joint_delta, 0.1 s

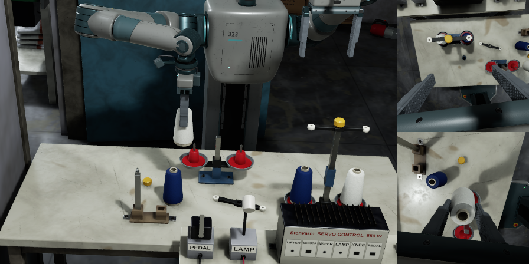R joints 118 50 -105 118 -72 88 -20, 516 -261 250, 0 -1 -100, -99 10 0, 53. L joints 130 12 -102 49 -58 113 -140, 657 122 538, 0 0 -100, 0 -100 0, 128. Torso joints 588. Base. Camera 2170 -398 1169, -86 10 -50, 9 100 4

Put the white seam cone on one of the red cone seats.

R512422519488539488559495 L500500500501500500500500 B500500500
